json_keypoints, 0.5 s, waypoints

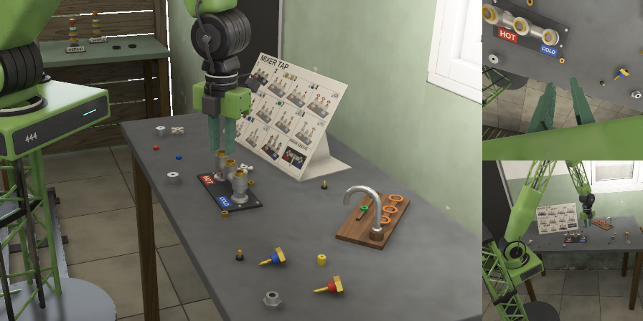R 669 -13 152, 0 0 -100, 99 -13 0, 26. Base. Camera 1212 -977 616, -42 81 -40, 89 46 0
{"arm": {"points": [669.7, -13.3, 271.9, 646.6, -10.0, 152.0, 692.3, -16.2, 151.9]}, "base": [0.0, 0.0, 0.000]}

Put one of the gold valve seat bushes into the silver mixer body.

{"arm": {"points": [670.6, -11.7, 153.7, 647.4, -13.0, 33.8, 693.5, -11.1, 33.7]}, "base": [0.2, -0.2, 0.000]}
